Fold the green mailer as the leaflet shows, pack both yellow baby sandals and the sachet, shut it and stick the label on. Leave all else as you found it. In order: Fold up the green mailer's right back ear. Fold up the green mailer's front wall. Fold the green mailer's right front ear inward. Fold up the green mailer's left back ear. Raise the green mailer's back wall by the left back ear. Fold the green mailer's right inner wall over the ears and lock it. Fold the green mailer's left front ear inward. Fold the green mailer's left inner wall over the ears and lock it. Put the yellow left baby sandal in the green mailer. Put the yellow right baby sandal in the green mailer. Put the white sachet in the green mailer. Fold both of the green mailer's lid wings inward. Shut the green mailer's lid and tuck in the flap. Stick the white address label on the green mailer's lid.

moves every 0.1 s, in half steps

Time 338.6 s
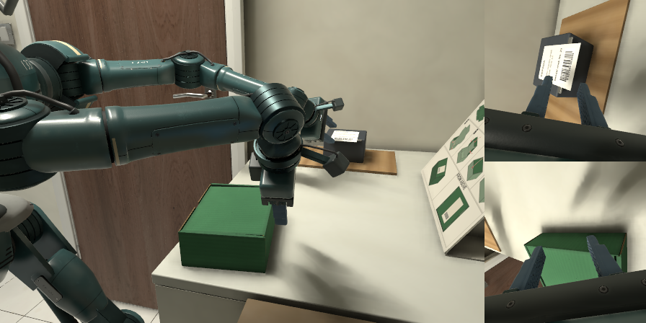C519 R514572393510585552484553417060e436526342 L562570499562553557479582447036e462522499

L502502498
hold
hold
hold
L514510509
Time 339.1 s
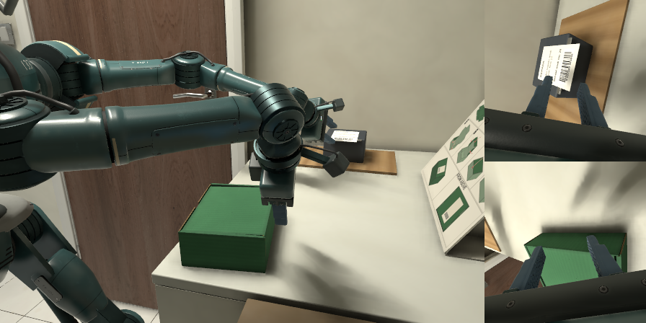C519 R514572393510585552484553417060e436526342 L562570498562554557479582447036e462522498

L528520519
R500500500 L534528526
L531522522500500498464
L519508514
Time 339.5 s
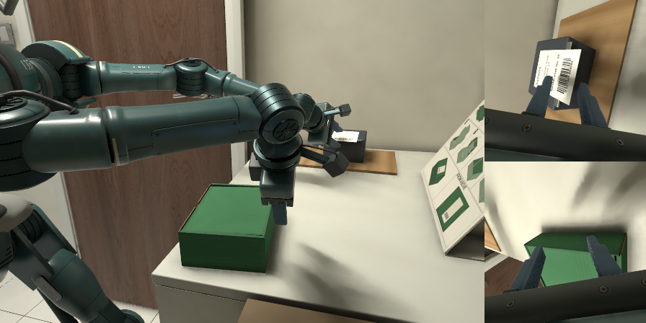C519 R514572393510585552484553417060e436526342 L568575503562553557479582446036e464527492

L509496504
L502488500
L503484504
L500488502
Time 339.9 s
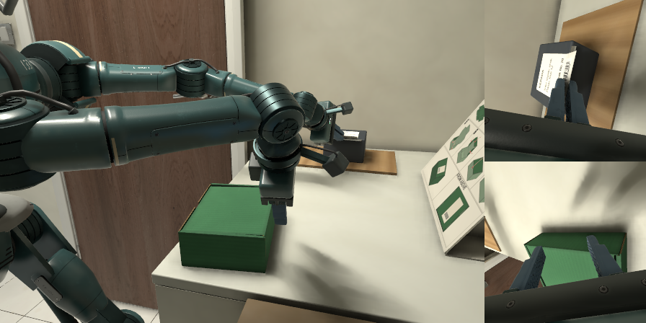C519 R514572393510585552484553417060e436526342 L570573504562553557480582447002e465527491

L500492498500500500500
hold
hold
hold
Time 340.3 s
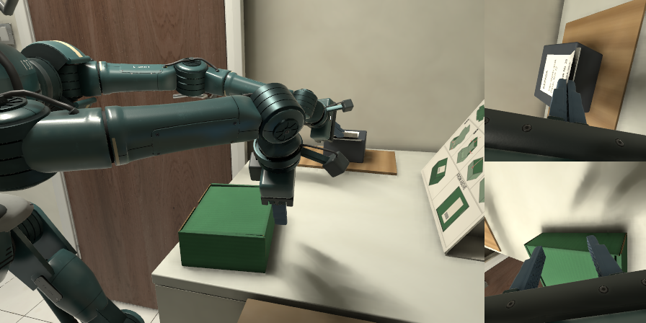C519 R514572393510585552484553417060e436526342 L570572504563553558480582447000e464526492

L494472491
L489442486
L487426484
L485436485500502500500
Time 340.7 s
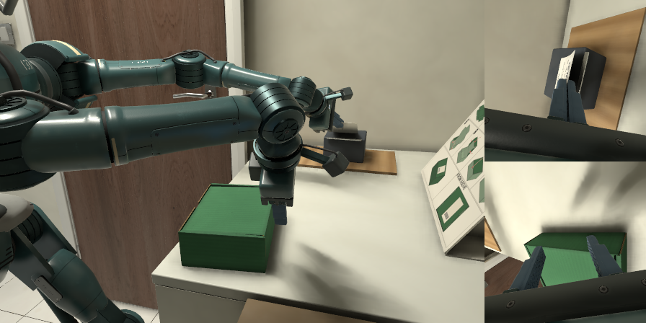C519 R514572392510585552484553417060e436526342 L568562501563553557480582447000e464521495

L478446470500508502500
L464454452498516502500
L445470428496528503500
L431486410497538505500
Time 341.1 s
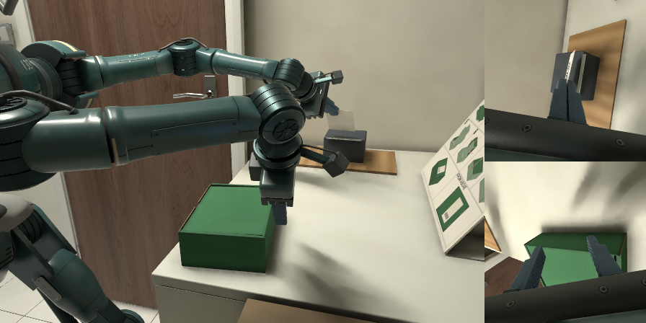C519 R514572392510585552484553417060e436526342 L560553492568554549473581449000e459514504

L424496397497542507500e466480554
L423496393497542505500e471480540
L421496393497542505500
L419498394497544507500
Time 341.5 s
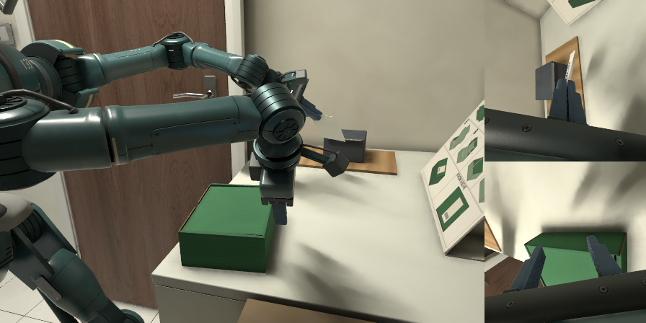C519 R514572393510585552484553417060e436526342 L544551471578557526456580458000e453510514

L422498395497544507500
L419500394497542505500
L422504397497540505500
L425506403497540505500e498492500
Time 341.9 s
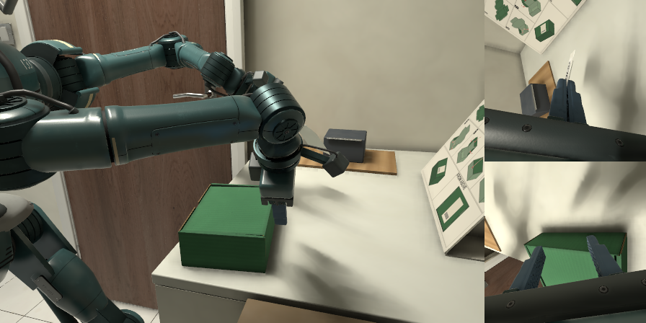C519 R514572393510585552484553417060e436526342 L527551450580559502443578473000e451510517

L425508403497540507500
L426508405497538507500
L426510405497538505500
L426510405497540505500
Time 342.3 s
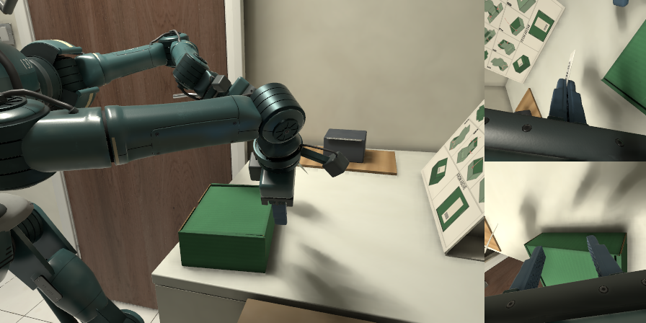C519 R514572393510585552484553417060e436526342 L511552430575562479435575488000e452509515

L424510405499540504500e516492476
L424510407499538504500e518490470
L424508407497538505500e520490465
L427508413497536505500
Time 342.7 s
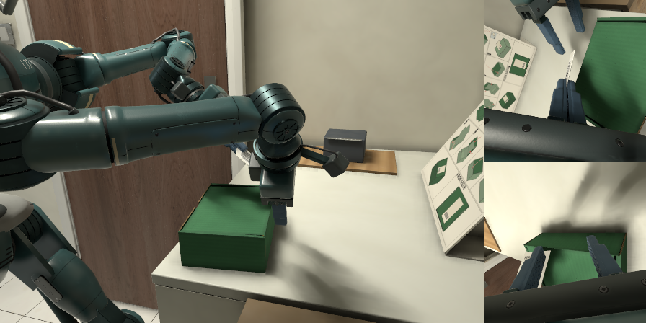C519 R514572392510585552484553417060e436526342 L495554411565564459432573506000e456508509

L452504444498524502500
L482504479
L500500498
hold
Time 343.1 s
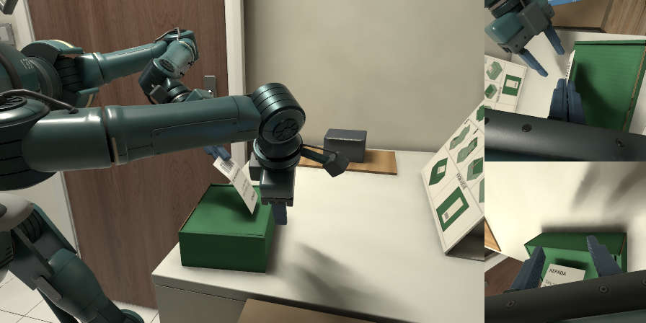C519 R514572393510585552484553417060e436526342 L489555404559564452432572513000e458508505

hold
hold
L500498502
hold
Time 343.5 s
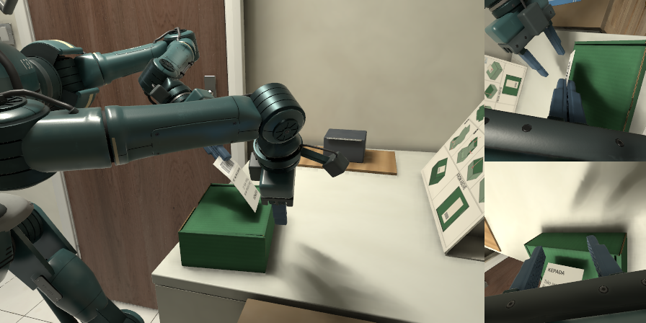C519 R514572393510585552484553417060e436526342 L489555404559564452432572513000e457508505

hold
hold
L500516502
L498532502500502500500
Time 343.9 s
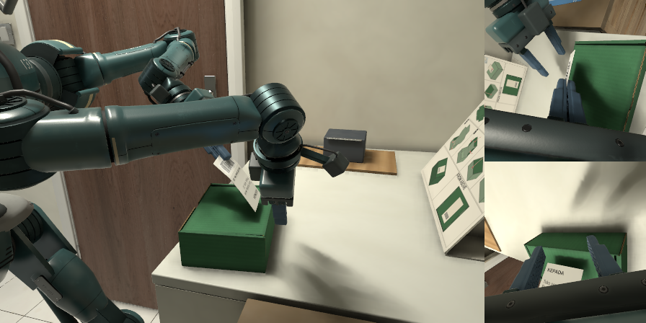C519 R514572393510585552484553417060e436526342 L489556405559564452432572513000e458508506

L489540504
L478542504
L473544506
L474546503
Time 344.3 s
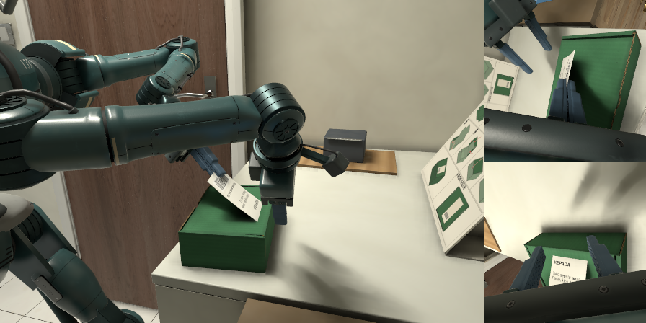C519 R514572393510585552484553417060e436526342 L485564405559564451432572513000e458514506

L480550502
L486548503e505522493
L492532502e503514495
L496512501
